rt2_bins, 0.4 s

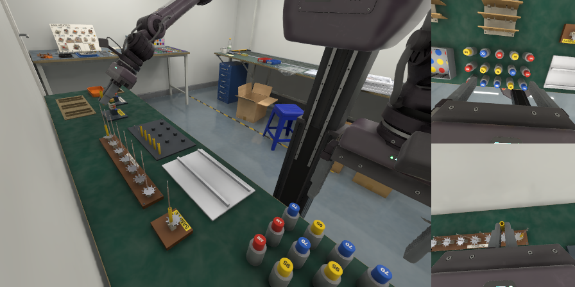R 541 -450 185, 69 -1 -72, -1 -100 0, 7. L 407 238 216, 0 0 -100, 0 -100 0, 110. Base. Camera 673 229 430, -57 -61 -54, -75 65 6

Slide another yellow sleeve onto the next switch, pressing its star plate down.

0 130 128 114 129 128 128 238 128 128 128 128 128 128 0 128 128 128
